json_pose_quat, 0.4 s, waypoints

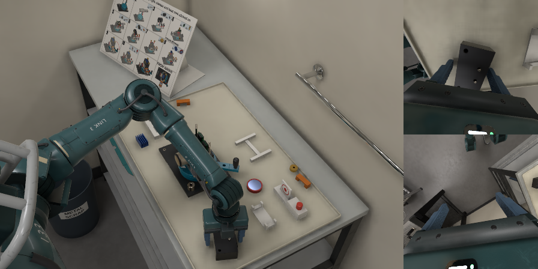R 371 -189 1168, 0 0 -100, 0 100 0, 110. L 484 236 879, 0 0 -100, 100 5 0, 78. Base. Camera 384 -379 1935, 4 69 -72, 100 -6 0
{"right": {"position": [0.371, -0.189, 1.168], "rotation": [0.000, 0.000, 1.000, 0.000], "gripper": 0.110}, "left": {"position": [0.484, 0.236, 0.879], "rotation": [0.001, 0.690, 0.724, 0.001], "gripper": 0.078}, "base": [0.000, 0.000, 0.000]}

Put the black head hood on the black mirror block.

{"left": {"gripper": 0.027}}
